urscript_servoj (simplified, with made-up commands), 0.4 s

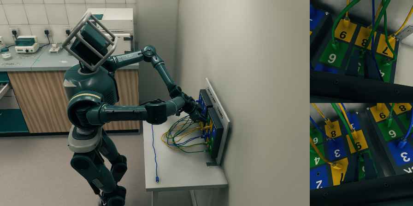R joints 102 19 -117 87 -124 50 -89, 632 -55 186, 70 10 -71, 0 99 14, 12. L joints 101 20 -128 87 -132 41 -78, 632 92 125, 70 -10 -71, 0 99 -14, 12. Torso joints 449. Base. Camera 273 -1084 1016, 6 82 -56, 100 -7 1
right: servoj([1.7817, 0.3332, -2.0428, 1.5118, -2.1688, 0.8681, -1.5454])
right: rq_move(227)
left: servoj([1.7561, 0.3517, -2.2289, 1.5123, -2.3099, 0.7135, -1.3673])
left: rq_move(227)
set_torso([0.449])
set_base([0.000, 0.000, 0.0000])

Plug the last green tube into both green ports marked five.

right: servoj([1.7824, 0.3281, -2.0394, 1.4792, -2.1564, 0.8573, -1.5698])
right: rq_move(255)
left: servoj([1.7544, 0.3398, -2.2260, 1.4728, -2.2973, 0.7070, -1.3842])
left: rq_move(255)
set_base([0.000, 0.000, -0.0001])
